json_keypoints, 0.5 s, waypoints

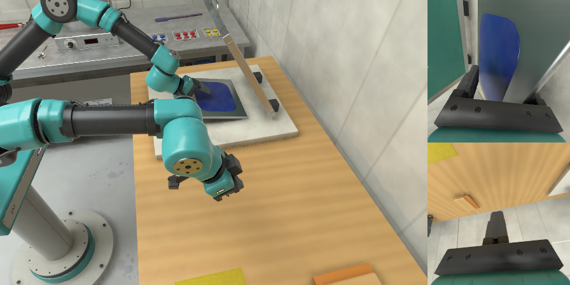R 871 -345 247, 51 11 -85, -14 99 5, 0. L 818 204 76, 79 11 -60, -60 -8 -80, 71. Camera 798 -706 784, 5 68 -73, 100 -8 0
{"right": {"points": [810.4, -358.8, 349.1, 872.8, -355.0, 246.2, 870.0, -335.3, 247.2]}, "left": {"points": [723.3, 190.1, 148.7, 790.9, 199.8, 40.1, 845.2, 207.3, 112.5]}}

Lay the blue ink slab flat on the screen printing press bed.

{"right": {"points": [810.1, -359.1, 349.2, 872.6, -355.5, 246.3, 869.8, -335.4, 247.3]}, "left": {"points": [672.0, 182.5, 157.0, 735.0, 191.6, 45.8, 791.7, 199.4, 114.8]}}
